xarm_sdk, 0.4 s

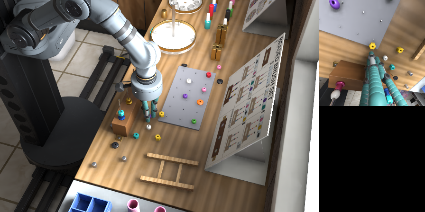R 540 -172 16, 0 0 -100, 89 -46 0, 16. Base. Camera 838 -956 1122, -19 59 -78, 96 29 -2
arm.set_servo_cartesian([539.6, -172.3, 16.5, -179.9, 0.1, 62.8])
arm.set_gripper_position(108)
base.move(0.0, 0.0, 0.0)

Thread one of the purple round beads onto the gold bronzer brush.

arm.set_servo_cartesian([530.9, -172.0, 82.0, -180.0, 0.1, 62.8])
arm.set_gripper_position(88)
